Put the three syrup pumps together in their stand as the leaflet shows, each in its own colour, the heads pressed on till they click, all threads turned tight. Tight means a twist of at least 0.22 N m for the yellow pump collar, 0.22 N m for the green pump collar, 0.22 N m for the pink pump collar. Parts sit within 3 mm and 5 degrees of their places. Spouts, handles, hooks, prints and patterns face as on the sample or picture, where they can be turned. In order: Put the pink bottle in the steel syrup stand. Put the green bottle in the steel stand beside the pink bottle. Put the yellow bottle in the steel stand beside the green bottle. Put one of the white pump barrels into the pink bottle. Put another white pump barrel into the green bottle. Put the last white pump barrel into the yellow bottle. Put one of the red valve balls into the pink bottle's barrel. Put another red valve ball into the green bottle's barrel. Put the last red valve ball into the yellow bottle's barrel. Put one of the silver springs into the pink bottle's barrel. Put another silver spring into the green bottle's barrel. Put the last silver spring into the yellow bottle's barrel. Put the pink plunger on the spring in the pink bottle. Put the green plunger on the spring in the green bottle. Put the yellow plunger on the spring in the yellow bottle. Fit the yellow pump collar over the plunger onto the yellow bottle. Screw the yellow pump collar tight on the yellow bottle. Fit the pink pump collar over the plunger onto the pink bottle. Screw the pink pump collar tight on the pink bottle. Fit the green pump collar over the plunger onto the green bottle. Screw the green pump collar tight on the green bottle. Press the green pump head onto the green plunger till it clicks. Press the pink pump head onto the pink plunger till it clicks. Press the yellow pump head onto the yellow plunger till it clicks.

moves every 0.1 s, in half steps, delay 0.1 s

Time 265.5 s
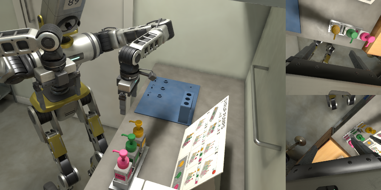C537 R439631413500600500575500566110e369589406 L493661448499600500469500405110e526609512

hold
hold
hold
hold
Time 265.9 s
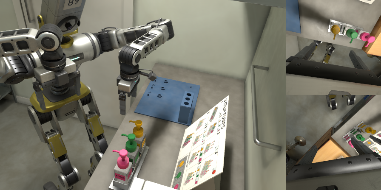C537 R439631413500600500575500566110e369589406 L493661448499600500468500405110e526609512

hold
hold
hold
hold
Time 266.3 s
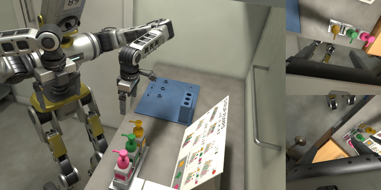C537 R439631413500600500575500566110e369589406 L493661448499600500468500405110e526609512

done
